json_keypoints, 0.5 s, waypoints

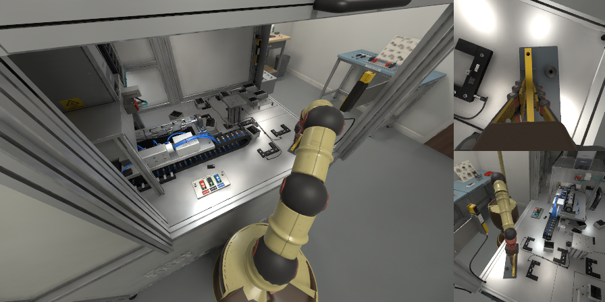R 504 -638 32, 11 -27 -96, -91 -41 1, 15. Base. Camera 47 149 796, 59 -29 -76, -44 -90 0
{"arm": {"points": [491.3, -605.8, 146.5, 520.3, -630.7, 31.4, 488.3, -644.9, 31.8]}, "base": [0.0, 0.0, 0.000]}

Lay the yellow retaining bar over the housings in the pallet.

{"arm": {"points": [474.2, -564.9, 211.3, 498.7, -593.1, 96.8, 480.0, -601.2, 96.6]}, "base": [-0.1, 0.0, 0.000]}
